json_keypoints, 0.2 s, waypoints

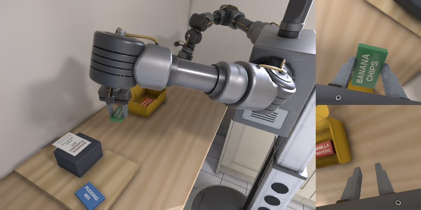R 516 -217 1050, 26 25 -93, 0 -97 -26, 26. L 541 299 1051, 4 -12 -99, 95 31 0, 49. Base. Camera 100 785 1517, 40 -73 -55, -87 -49 3
{"right": {"points": [484.7, -246.8, 1162.3, 515.8, -195.1, 1056.1, 515.7, -239.5, 1044.4]}, "left": {"points": [536.0, 314.1, 1170.0, 573.6, 309.8, 1051.0, 508.1, 288.5, 1051.0]}, "base": [0.0, 0.0, 0.000]}

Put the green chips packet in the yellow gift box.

{"right": {"points": [485.5, -247.2, 1162.4, 515.9, -195.4, 1056.0, 516.1, -239.9, 1044.3]}, "left": {"points": [576.6, 199.6, 1164.4, 612.0, 189.1, 1045.5, 546.3, 177.8, 1045.6]}, "base": [-1.0, 0.0, 0.000]}
